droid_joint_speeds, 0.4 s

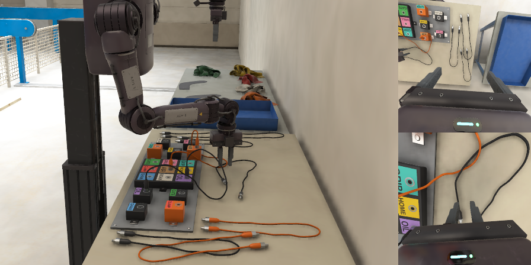R joints 6 -5 -40 82 7 -90 106, 402 45 48, 0 0 -100, 96 29 0, 25. L joints 10 136 -19 107 -70 42 102, 343 510 454, 0 0 -100, 0 100 0, 110. Torso joints 927. Base. Camera 385 -1541 670, -5 95 -31, 100 6 2

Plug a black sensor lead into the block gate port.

[-0.01, 0.03, -0.01, 0.14, 0.01, -0.12, -0.01, 0.77, 0.01, 0.00, 0.00, 0.01, 0.00, 0.00, 0.00, 0.00, 0.000, 0.000, 0.000, 0.000]
